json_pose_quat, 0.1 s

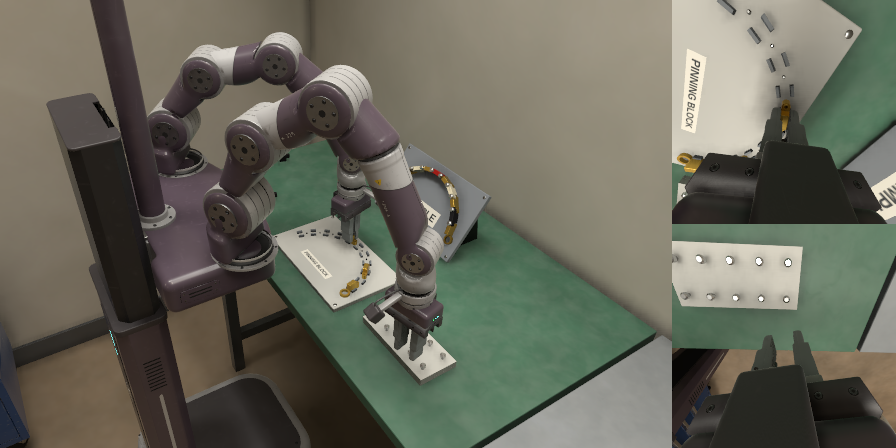R 249 -480 952, 0 0 -100, 22 -97 0, 26. L 390 -60 883, 0 0 -100, 96 27 0, 11. Base. Camera -244 -1032 1753, 42 69 -59, 86 -52 1
{"right": {"position": [0.249, -0.480, 0.952], "rotation": [0.000, -0.994, -0.113, 0.001], "gripper": 0.026}, "left": {"position": [0.390, -0.060, 0.883], "rotation": [0.002, -0.602, -0.798, -0.002], "gripper": 0.011}, "base": [0.000, 0.000, 0.000]}

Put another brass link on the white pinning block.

{"right": {"position": [0.250, -0.481, 0.952]}, "left": {"position": [0.390, -0.059, 0.883], "gripper": 0.027}}
